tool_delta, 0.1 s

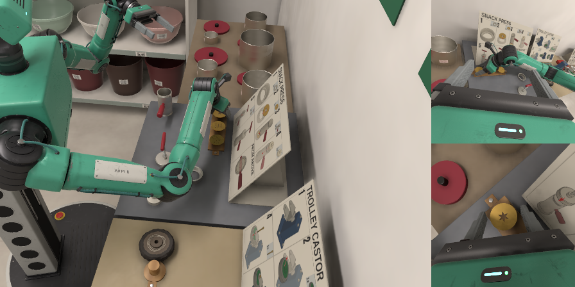R 57 945 1114, 29 86 43, 82 1 -58, 67. L -163 657 1192, 79 30 -53, -47 -24 -85, 110. Camera 979, 3 71 70, 100 -4 0

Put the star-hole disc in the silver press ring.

R500500500 L500500500500500500500
